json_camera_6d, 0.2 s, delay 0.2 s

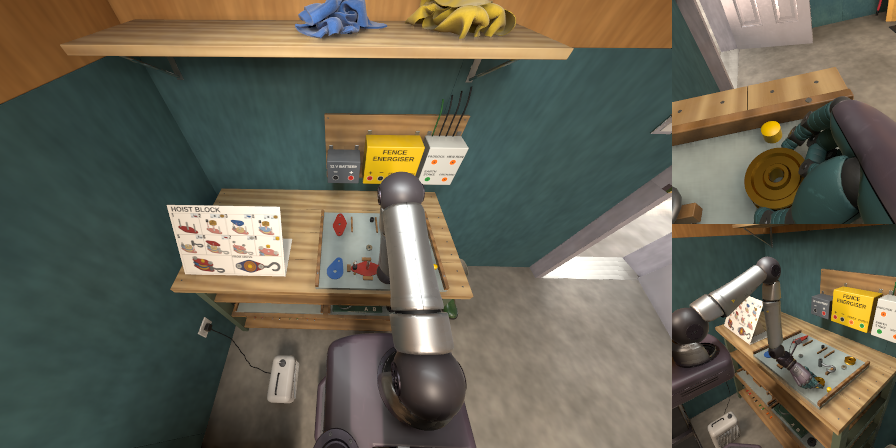R 349 176 924, 32 -7 95, 90 34 -28, 35, tips 15 12 125, 15 82 126, 6 43 74, -10 40 66, -21 39 60. Base. Camera 864, 0 -63 -78
{"arm": {"position": [0.349, 0.176, 0.924], "rotation": [0.299, -0.940, -0.167, 0.901, 0.335, -0.277], "gripper": 0.035, "thumb": [0.015, 0.012, 0.125], "index": [0.015, 0.082, 0.126], "middle": [0.006, 0.043, 0.074], "ring": [-0.010, 0.040, 0.066], "little": [-0.021, 0.039, 0.060]}, "base": [0.000, 0.000, 0.000]}

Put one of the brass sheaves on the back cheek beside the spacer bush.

{"arm": {"position": [0.349, 0.176, 0.924], "rotation": [0.299, -0.940, -0.167, 0.901, 0.335, -0.277], "gripper": 0.019, "thumb": [0.016, 0.034, 0.122], "index": [0.017, 0.061, 0.123], "middle": [0.006, 0.043, 0.071], "ring": [-0.010, 0.040, 0.063], "little": [-0.020, 0.039, 0.057]}, "base": [0.000, 0.000, 0.000]}
